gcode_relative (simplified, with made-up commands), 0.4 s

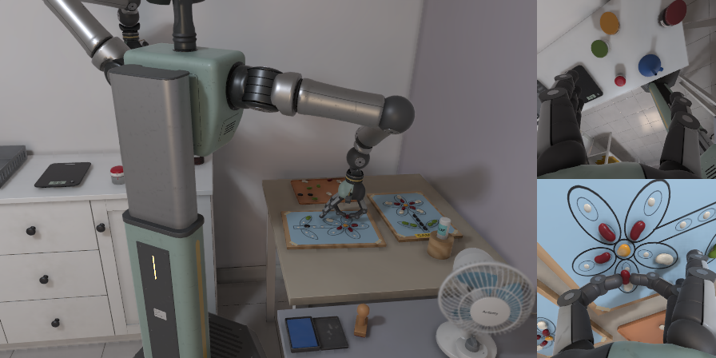R 353 -431 31, -1 7 -100, -18 98 7, 8, tips 0 -15 129, 23 87 141, 0 12 131, -23 83 143. L 341 443 427, 0 0 -100, 0 -100 0, 126, tips 0 76 145, 23 -74 147, 0 -74 147, -23 -74 147. Base. Camera -989 -733 839, 82 37 -44, 42 -91 1

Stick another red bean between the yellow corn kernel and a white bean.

T1 G91 G1 X-2.5 Y2.3 Z-15.8 A-0.4 B0.1 C0.0 S0.0
